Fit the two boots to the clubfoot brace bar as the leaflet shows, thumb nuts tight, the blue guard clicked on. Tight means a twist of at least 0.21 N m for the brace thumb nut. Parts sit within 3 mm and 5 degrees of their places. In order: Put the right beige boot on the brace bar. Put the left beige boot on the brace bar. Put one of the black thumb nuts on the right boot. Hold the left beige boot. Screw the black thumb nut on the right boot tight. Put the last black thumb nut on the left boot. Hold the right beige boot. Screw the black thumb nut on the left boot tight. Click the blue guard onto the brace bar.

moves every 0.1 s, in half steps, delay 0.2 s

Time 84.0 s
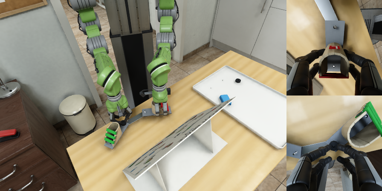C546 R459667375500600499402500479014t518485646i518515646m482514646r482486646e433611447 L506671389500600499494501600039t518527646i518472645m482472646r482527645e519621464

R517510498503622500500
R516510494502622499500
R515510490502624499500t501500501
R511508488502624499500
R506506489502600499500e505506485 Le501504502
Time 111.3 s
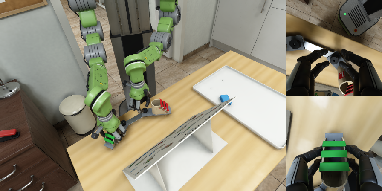C546 R451671353501600500411501546039t518473645i518528646m482528646r482473645e434610428 L483665389500600500537500593024t518519647i518480647m482481647r482519646e512615458

L504498483498380501500t500488495i500518493m500519493r500481493
L508498485498380501500t500498499i500503499m500502499r500498499
L511500488500390500500t500492497i500511495m500511496r500490496
L508508493500430500500t500506503i500492504m500492504r500508504
L503514500498482501500i500493503m500494503
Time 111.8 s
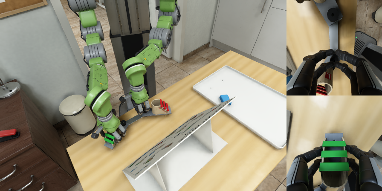C546 R451671353501600500411501546039t518473645i518528646m482528646r482473645e434610428 L483665384500600500433500574002t518510644i518492644m482492644r482508643e512609455

L495510507498546501500
L491508514499596498500m500494502
L492508518499618498500m500493502r500506502
L496508520500622500500m500493502r500506502
L500508521500624500500m500493503r500507503
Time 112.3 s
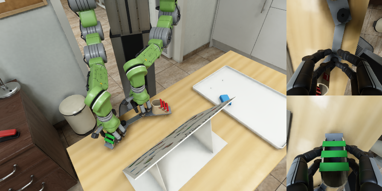C546 R451671353501600500411501546039t518473645i518528646m482528646r482473645e434610428 L483666385500600499453501588013t518515647i518485647m482489645r482511645e512611457

L506508522500624500500m500493503r500507503
L508506522501624502500m500493503r500507503
L513504518502606499500m500500499r500507503
L505494506502522499500m500503499r500508503
L496486493503434500500r500508503
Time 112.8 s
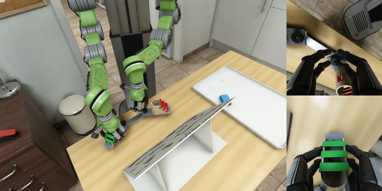C546 R451671353501600500411501546039t518473645i518528646m482528646r482473645e434610428 L483666390499600499559501581014t518515647i518485647m482482648r482513645e513615461

L494486484501390502500r500504502
L497492484500382500500r500497499
L500498484500380500500
L504502483500380500500r500496498
L508504485500380500500
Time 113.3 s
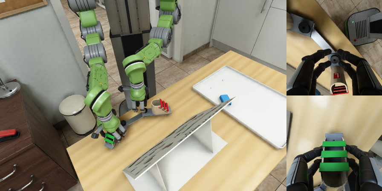C546 R451671353501600500411501546039t518473645i518528646m482528646r482473645e434610428 L482664387500600500493500600014t518515647i518485647m482485647r482518648e512609457

L511506488500388500500
L508510493498430501500r500499500
L503514500497482500500
L495512507499546498500
L492510512500596500500
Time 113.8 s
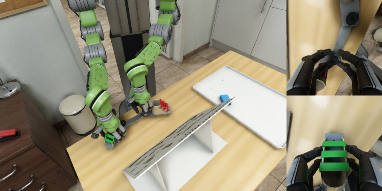C546 R451671353501600500411501546039t518473645i518528646m482528646r482473645e434610428 L484666384499600500419499559014t518515647i518485647m482485647r482515646e512605456

L493510517500618500500
L497510521499622498500
L501510523499624498500
L507510520500624500500r500498501
L510508518500624500500
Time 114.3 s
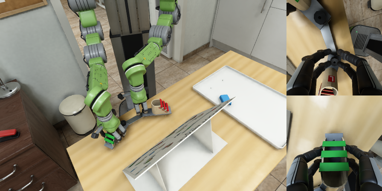C546 R451671353501600500411501546039t518473645i518528646m482528646r482473645e434610428 L482666387500600500496500600014t518515647i518485647m482485647r482516646e512609458

L512504516500608500500
L504496505500524500500r500499502
L496486493501434502500
L493486485501390502500
L495494486500382500500r500500499
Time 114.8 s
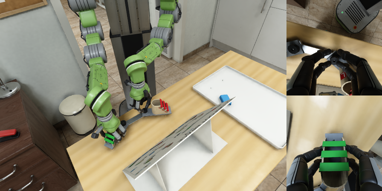C546 R452671353501600500411501546039t518473645i518528646m482528646r482473645e434610428 L483665390500600500556500583014t518515647i518485647m482485647r482514647e513610460

L500498484500380500500
L504500483500380500500
L510504484500380500500r500501500
L511506488500388500500
L508512493500430500500
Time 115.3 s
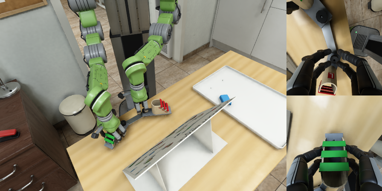C546 R451671353501600500411501546039t518473645i518528646m482528646r482473645e434610428 L483664385500600500451499587014t518515647i518485647m482485647r482514647e512603456

L502514499497484500500
L495510507497546500500
L491510514499594498500
L493510519500618500500
L497510521500624500500
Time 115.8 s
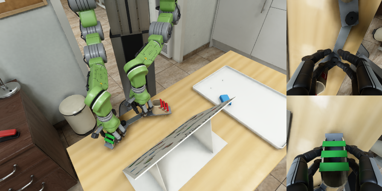C546 R451671353501600500411501546039t518473645i518528646m482528646r482473645e434610428 L483666384499600500435500576014t518515647i518485647m482485647r482514646e512604456

L501510523500624500500
L506510522499624498500
L510508521500624500500r500501502
L512504516500608500500
L505494503500522500500
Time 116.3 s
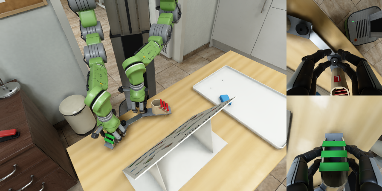C546 R451671353501600500411501546039t518473645i518528646m482528646r482473645e434610428 L482666389500600499540501592014t518515647i518485647m482485647r482514646e513608460

L496486493500434500500
L493486485501392502500
L496494483501382502500
L501498483500378500500r500500499
L505500485500380500500
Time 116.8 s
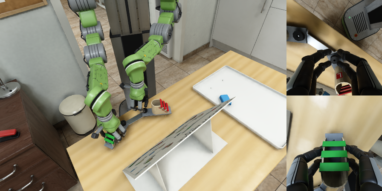C546 R451671353501600500411501546039t518473645i518528646m482528646r482473645e434610428 L482664388499600500516500599014t518515647i518485647m482485647r482515647e512604458

L508504485500380500500
L509506486500388500500
L508512493500430500500
L503516500497484500500
L495510507497546500500
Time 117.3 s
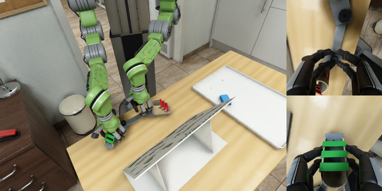C546 R452671353501600500411501546039t518473645i518528646m482528646r482473645e434610428 L484665384500600501422499562014t518515647i518485647m482485647r482515647e512600455

L491508514500594500500
L493508519500618500500
L497510521499624498500r500500502
L501508523499624498500
L506508522500622500500r500500502
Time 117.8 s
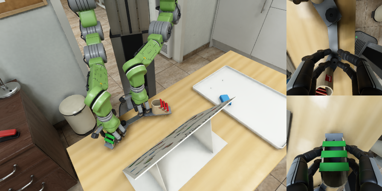C546 R451671353501600500411501546039t518473645i518528646m482528646r482473645e434610428 L482666386499600500474500597014t518515647i518485647m482485647r482515646e512604458

L511508519500622500500
L512506516500616500500
L509506511500576500500
Lr500502502
hold
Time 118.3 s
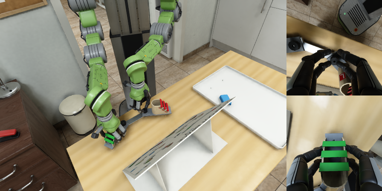C546 R451671353501600500411501546039t518473645i518528646m482528646r482473645e434610428 L483666391500600499571501570014t518515647i518485647m482485647r482514646e514608462

Lr500503502
L500506500500494500500
L496496495501452502500
L494488490501408502500r500504502
Rt501535484i499450471m499450471r499548473 L493488485501386502500r500502501
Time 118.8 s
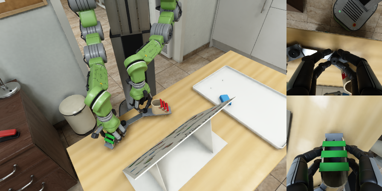C546 R451671353501600500411501546039t518473645i518528646m482528646r482473645e434610428 L484666390500600499570501571014t518515647i518485647m482485647r482514647e514607461

L496492483500380500500r500500499
L501498483500380500500r500498499
L505500485500380500500r500499499
L508502485500380500500r500499499
L509506486500388500500
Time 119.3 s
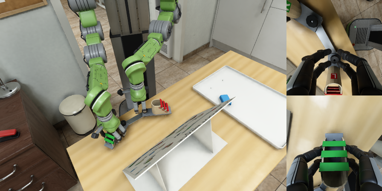C546 R452671353501600500411501545039t519473645i518528646m482528646r482473645e434610428 L483664386500600500471500596014t518515647i518485647m482485647r482516647e512601457

L508512493498430501500
L503516500498482501500
L495512507499546498500
L491510514499596498500
L493508519500618500500
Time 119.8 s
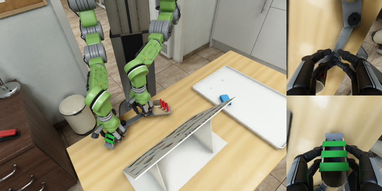C546 R452671353501600500411501545039t519473645i518528646m482528646r482473645e434610428 L484666384499600500423499563014t518515647i518485647m482485647r482514646e512601456

L497508521500624500500r500501502
L501508520499624498500
L506508522499624498500r500502502
L510508521500622500500
L512504516500606500500
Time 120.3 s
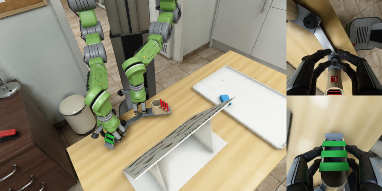C546 R451671353501600500411501545039t519473645i518528646m482528646r482473645e434610428 L482666388500600499519501598014t518515647i518485647m482485647r482515646e513605460

L505496506500524500500r500502502
L498486491501434502500r500503502
L494486484501390502500r500502501
L496492483500382500500r500500499
L500500484502380499500r500499499
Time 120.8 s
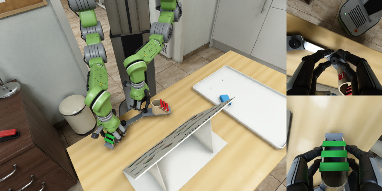C546 R452671353501600500411501545039t519473645i518528646m482528646r482473645e434610428 L483664389499600500537501593014t518515647i518485647m482485647r482516648e513604460

L504500483500380500500
L508502485500380500500
L511506488500388500500
L508512493498430501500
L502516499498482501500
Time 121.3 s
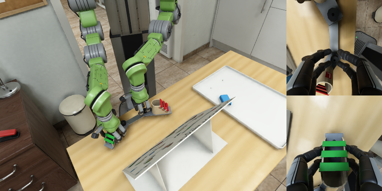C546 R452671353501600500411501545039t519473645i518528646m482528646r482473645e434610428 L484665384500600500433500574014t518515647i518485647m482485647r482515647e512600456

L495512507500546500500
L491510514499596498500
L493510519499618498500
L497508521500622500500
L503508521500624500500r500501502
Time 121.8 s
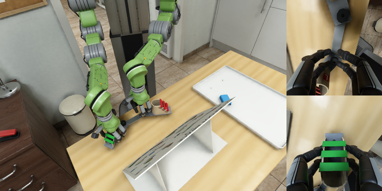C546 R451671353501600500411501545039t519473645i518528646m482528646r482473645e434610428 L482666385499600500453500588014t518515647i518485647m482485647r482515646e512603457

L506508522500624500500
L510508521500624500500
L512504516500606500500
L504494505500524500500r500502502
L496486493500434500500
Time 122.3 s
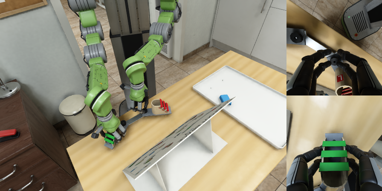C546 R451671353501600500411501545039t519473645i518528646m482528646r482473645e434610428 L483666390500600500559500581014t518515647i518485647m482485647r482514646e514607461

L494486484500392500500
L496494483500382500500r500500499
L498500483500380500500
L504502483500380500500
L510502484498380501500
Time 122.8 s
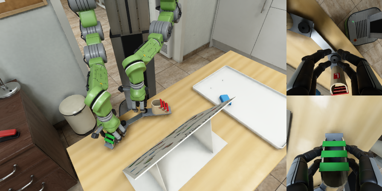C546 R452671353501600500411501545039t519473645i518528646m482528646r482473645e434610428 L482664387500600500494500600014t518515647i518485647m482485647r482515647e512602458

L511506488498386501500
L509512495500428500500
L503516500500484500500
L495510507500546500500
L491510514500596500500
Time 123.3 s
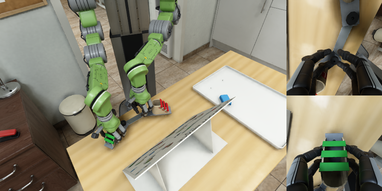C546 R452671353501600500411501545039t519473645i518528646m482528646r482473645e434610428 L484666384500600500419500559014t518515647i518485647m482485647r482515646e512601456

L492508518499618498500
L497508521497624500500
L501508523500624500500r500501502
L506508522500624500500
L509506519500624500500
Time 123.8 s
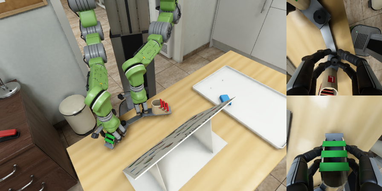C546 R451671353501600500411501545039t519473645i518528646m482528646r482473645e434610428 L482666387499600499497501600014t518515647i518485647m482485647r482515645e512605459

L512504516500606500500r500501502
L504496505500524500500
L498486491500434500500r500502502
L494486484501390502500
L496492483501382502500r500500499
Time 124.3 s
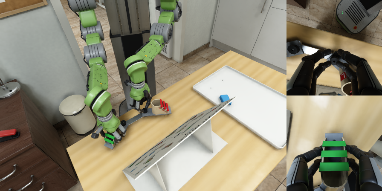C546 R452671353501600500411501545039t519473645i518528646m482528646r482473645e434610428 L483665390500600500556501583014t518515647i518485647m482485647r482515647e513605461

L500500484500380500500
L504502483500380500500
L508502485500380500500
L511506488500388500500
L508512493500430500500
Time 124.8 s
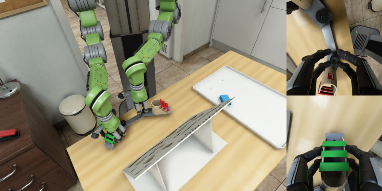C546 R452671353501600500411501545039t519473645i518528646m482528646r482473645e434610428 L483664385500600500451500587014t518515647i518485647m482485647r482515647e512601456

L503516500500482500500
L495510507498546501500
L491510514499596498500
L493508519499618498500
L497508521500624500500r500501502
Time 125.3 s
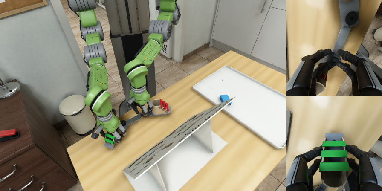C546 R451671353501600500411501545039t519473645i518528646m482528646r482473645e434610428 L483666384499600500435499576014t518515647i518485647m482485647r482515646e512602456

L503508521500624500500
L506508522500622500500
L510508521500624500500
L512506516500616500500
L509506511500574500500
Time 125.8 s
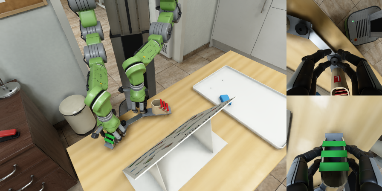C546 R451671353501600500411501545039t519473645i518528646m482528646r482473645e434610428 L482666389500600500540500592014t518515647i518485647m482485647r482514646e513606460

L505506506500528500500r500502502
hold
hold
Re498502501 L496496495501452502500r500503502e498514491
L492486488501402502500r500504502
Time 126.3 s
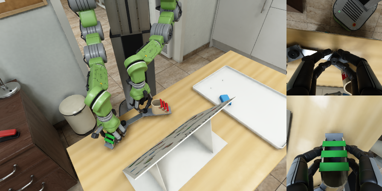C546 R452671353501600500411501545039t519473645i518528646m482528646r482473645e434610428 L484666391500600499575500566014t518515647i518485647m482485647r482513646e514608462

L494486484500382500500
L496492483500380500500r500500499
L500500484500380500500
L504500483500380500500r500498499
L508502485500380500500
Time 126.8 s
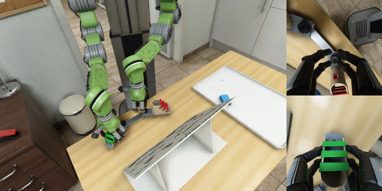C546 R452671353501600500411501545039t519473645i518528646m482528646r482473645e434610428 L482664387500600500493500600014t518515647i518485647m482485647r482516647e512604458

Rt499534484i501450471m501450471r501548473 L511506488498388501500
Ri501450471m501450471r501548473 L508512493498430501500
Ri501450471m501450471r501548473 L503516500500482500500
Ri501450471m501450471r501548473 L495512507500546500500
Ri501450471m501450471r501548473 L491510514499596498500
